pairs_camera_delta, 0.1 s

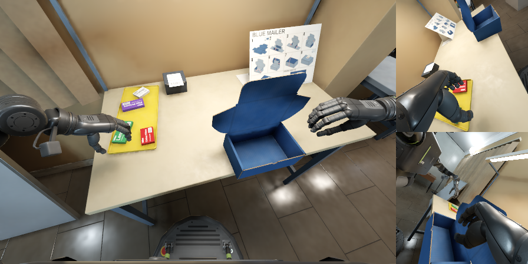R 359 -5 447, -57 50 65, -82 -41 -40, 24, tips 15 27 125, 21 66 125, 4 66 126, -13 67 122, -27 69 109. L -271 38 495, 0 60 80, -77 51 -38, 68, tips 15 -5 124, 21 -88 125, 4 -88 125, -13 -88 122, -27 -88 110. Base. Head 0 49. Camera 1336, 0 -60 -80

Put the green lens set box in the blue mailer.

R: position x=+1 y=+1 z=-1 grip=-1 thumb thumb_x=+0 thumb_y=+0 thumb_z=+0 index index_x=+0 index_y=+0 index_z=+1 middle middle_x=+0 middle_y=+0 middle_z=+0 ring ring_x=+0 ring_y=+0 ring_z=+0 little little_x=+0 little_y=+0 little_z=+0 | L: position x=-13 y=-16 z=+24 rotation rx=+0.1 ry=+4.3 rz=+5.8 thumb thumb_x=+0 thumb_y=+0 thumb_z=+0 index index_x=+0 index_y=+0 index_z=+1 middle middle_x=+0 middle_y=+0 middle_z=+0 ring ring_x=+0 ring_y=+0 ring_z=+0 little little_x=-1 little_y=-2 little_z=-1 | base forward=+0 left=+0 turn_left=+0.0
